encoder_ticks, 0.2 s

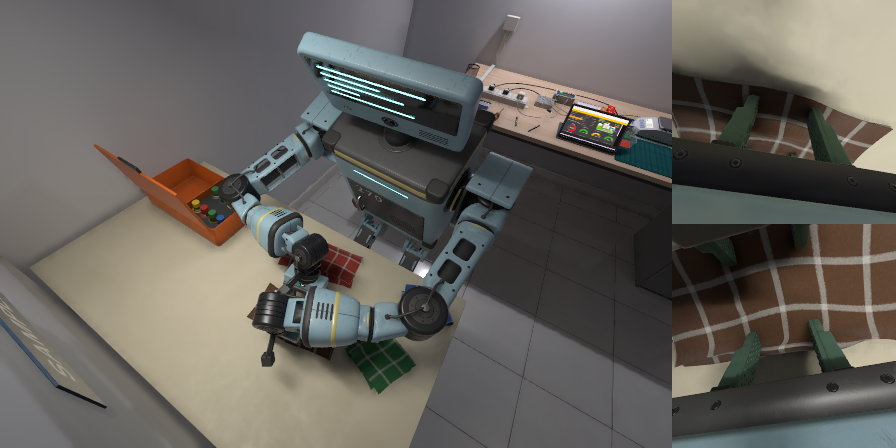R joints 95 22 -84 113 56 -93 73, 446 -31 16, 23 5 -97, 26 -97 1, 53. L joints 105 5 -86 65 -92 90 73, 533 -9 16, -19 -5 -98, 25 -97 0, 54. Torso joints 389. Base. Camera 744 262 831, -56 -37 -74, -61 79 6
3130,2296,1098,3330,2685,995,2874,53,3241,2105,1069,2782,1000,3070,2884,54,389,0,0,2048

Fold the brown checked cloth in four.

3128,2295,1096,3324,2683,999,2869,53,3236,2103,1066,2779,997,3066,2884,54,389,0,0,2048
